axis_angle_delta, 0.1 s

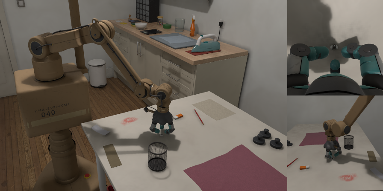R 520 447 830, 0 0 -100, 0 100 0, 30, tips 0 -25 109, 22 13 109, -22 13 109. Camera 1425 -128 1575, -79 41 -45, 46 89 0

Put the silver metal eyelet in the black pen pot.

position: 0.0 0.0 -1.5; gripper: 3.0; thumb: 0.0 0.0 0.0; index: 0.1 0.0 0.0; middle: -0.1 0.0 0.0
